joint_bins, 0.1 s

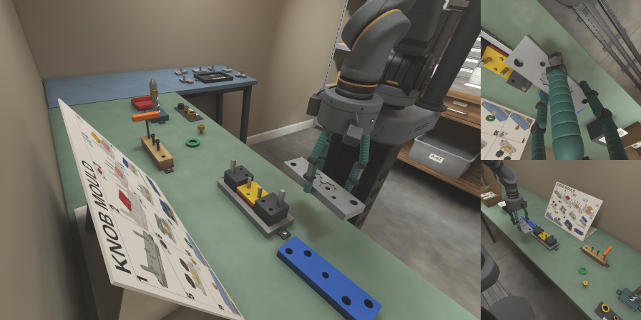R joints -60 51 16 128 -11 42 95, 411 180 940, -1 0 -100, -99 11 1, 81. Torso joints 761. Base. Camera 833 408 1266, -52 -66 -55, -81 58 7

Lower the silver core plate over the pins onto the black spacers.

138 127 129 122 126 134 115 141 128 128 128 128
